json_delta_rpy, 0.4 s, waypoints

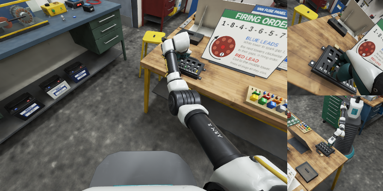R 721 -244 59, 3 -2 -100, 82 -57 3, 5, tips 16 33 124, 16 60 125, 6 45 63, -10 43 56, -22 42 51. Base. Camera 103 -3 530, 59 -1 -81, -1 -100 0

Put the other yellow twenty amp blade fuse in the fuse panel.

{"arm": {"position": {"x": -0.3, "y": 0.2, "z": -5.9}, "grip": 0.00, "thumb": {"thumb_x": 3.5, "thumb_y": 29.5, "thumb_z": -13.0}, "index": {"index_x": 5.1, "index_y": -28.0, "index_z": -13.0}, "middle": {"middle_x": -0.1, "middle_y": 0.1, "middle_z": 0.0}, "ring": {"ring_x": -0.1, "ring_y": 0.2, "ring_z": 0.0}, "little": {"little_x": 0.4, "little_y": 0.0, "little_z": -0.1}}}
